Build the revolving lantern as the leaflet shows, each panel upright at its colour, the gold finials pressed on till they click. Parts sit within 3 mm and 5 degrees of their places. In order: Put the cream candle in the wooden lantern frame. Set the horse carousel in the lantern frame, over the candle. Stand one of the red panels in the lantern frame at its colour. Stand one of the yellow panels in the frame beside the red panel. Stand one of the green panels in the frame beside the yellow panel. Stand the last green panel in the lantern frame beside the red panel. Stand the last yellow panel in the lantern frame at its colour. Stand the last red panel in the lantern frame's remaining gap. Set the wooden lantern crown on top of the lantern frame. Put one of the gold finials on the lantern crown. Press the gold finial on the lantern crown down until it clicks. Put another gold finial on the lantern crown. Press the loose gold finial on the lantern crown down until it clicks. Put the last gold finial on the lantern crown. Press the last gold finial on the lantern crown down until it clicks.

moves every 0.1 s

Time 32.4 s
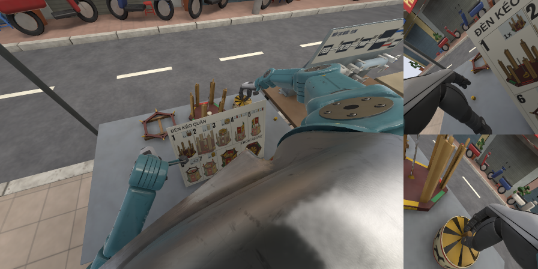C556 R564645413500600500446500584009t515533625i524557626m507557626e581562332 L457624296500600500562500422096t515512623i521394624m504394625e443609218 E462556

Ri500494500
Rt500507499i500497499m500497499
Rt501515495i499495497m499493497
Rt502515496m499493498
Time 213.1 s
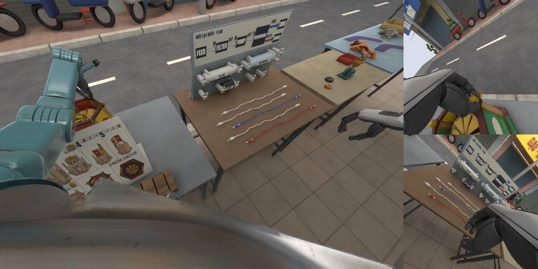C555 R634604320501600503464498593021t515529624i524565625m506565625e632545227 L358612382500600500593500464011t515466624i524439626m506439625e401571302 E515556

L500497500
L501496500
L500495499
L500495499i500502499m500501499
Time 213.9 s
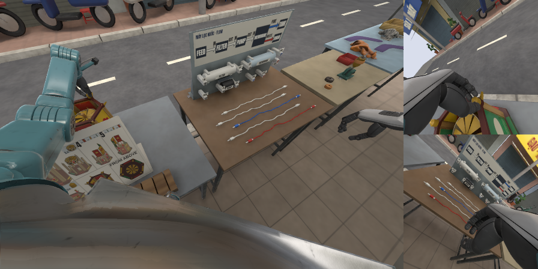C555 R634604320501600503464498593021t515529624i524565625m506565625e632545227 L358610382500600500594500465012t515467624i525440625m506440625e401570303 E515556

hold
hold
Lt500498500i500501500m500501500
L500498500t501500500i500499500m500500501
Lt500501500m500499500
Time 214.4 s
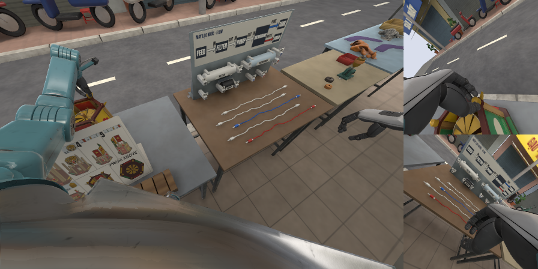C555 R634604320501600503464498593021t515529624i524565625m506565625e632545227 L358610382500600500594500465013t515467625i525440626m506440626e401570303 E515556

L500497500t500502500i500498500m500498500
L500491500t500503500i500497500m500497499
L500484500i500497500
L500482499
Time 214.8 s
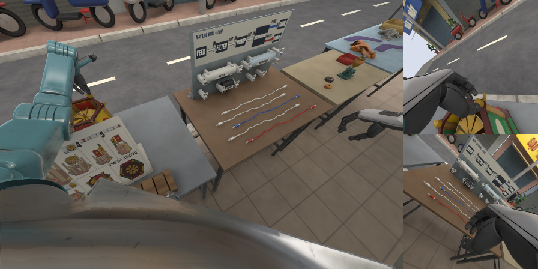C555 R634604320501600503464498593021t515529624i524565625m506565625e632545227 L358606382500600500594500465018t515470625i525437626m506437625e400569303 E515556

L500483500i499499500
L500489500
hold
hold
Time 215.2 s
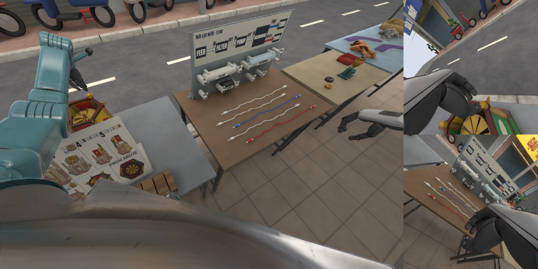C555 R634604320501600503464498593021t515529624i524565625m506565625e632545227 L358601382500600500594500465019t515471625i524436626m506436625e400568304 E515556

hold
L500497488500503500500t500505500i500495500m500495500e488507486
L501494475500506500500t500506500i500494500m500494500e477515471
L502490462500509500500e471519459
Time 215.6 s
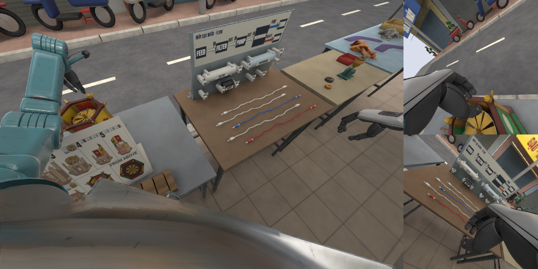C555 R634604320501600503464498593021t515529624i524565625m506565625e632545227 L359600375500600500591500460028t515475625i524432626m506432625e395571298 E515556

L503488453500511499500e471519453
L504486449499512499500
L504486449499512500500
L503486449499512500500
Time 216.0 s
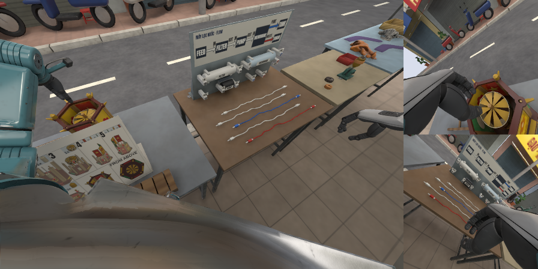C555 R634604320501600503464498593021t515529624i524565625m506565625e632546227 L360594354500600500583501444031t515476625i524430626m506431625e384578277 E515556

L503488448499513499500
L503489447499513499500
L503491447499512500500
L502494447499512500500
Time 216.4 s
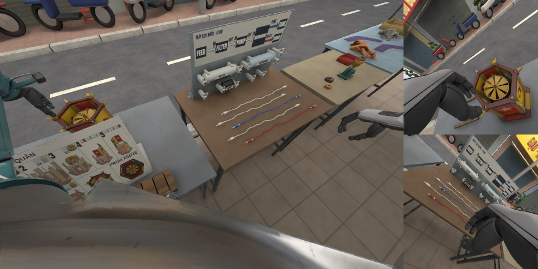C555 R634604320501600503464498593021t515529624i524565625m506565625e632546227 L362590332500600500571500430031t515476625i524430626m506431625e383586260 E515556

L502497446499512500500e509516461
L503499446499512500500e505508452
L503500446499512500500e502498443
L503500446499512499500e504493439
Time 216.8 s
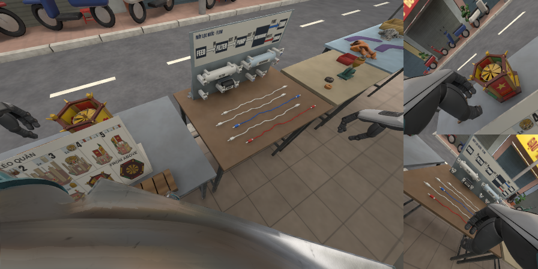C555 R634604320501600503464498593021t515529624i524565625m506565625e632546227 L363589309500600500557500418031t515476625i524430626m506431625e386589239 E515556

L503500446500512499500e510492440
L503501447500512499500e517494445
L503502447499512500500e523499454
L503507449499513500500
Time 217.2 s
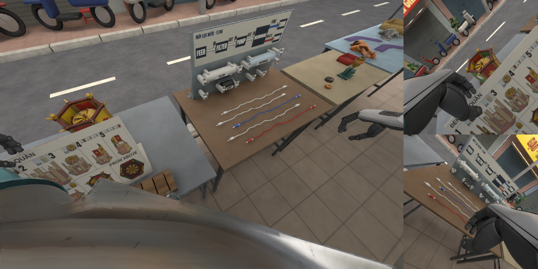C555 R634604320501600503464498593021t515529624i524565625m506565625e632545227 L365589286500600500541500409031t515476625i524430626m506431625e393587216 E515556

L502514451500513500500
L502523454500513499500
L503530457499513499500
L502536462499513500500
